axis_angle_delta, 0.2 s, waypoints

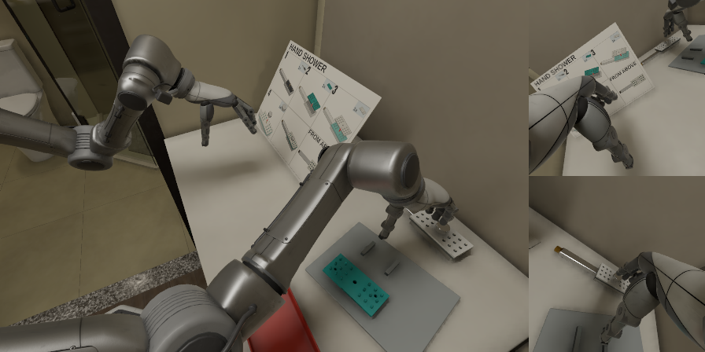R 860 -319 95, 5 -7 -100, 97 -23 6, 104, tips 9 -10 133, 25 112 135, 7 113 135, -11 113 131. L 652 67 172, 6 -11 -99, -98 19 -8, 104, tips 9 10 133, 25 -112 135, 6 -113 135, -11 -113 131. Base. Camera 457 -449 565, 34 62 -71, 85 -53 -5

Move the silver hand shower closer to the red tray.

right position: -0.1 0.0 0.0; rotation: -0.88 -0.43 -0.19 0.1; thumb: 0.0 0.0 0.0; index: 0.0 0.0 0.0; middle: 0.0 0.0 0.0; ring: 0.0 0.0 0.0
left position: -0.1 0.1 0.0; rotation: -0.95 -0.31 0.01 0.2; middle: 0.0 0.0 0.0
base: 3.0 -3.6 0.5
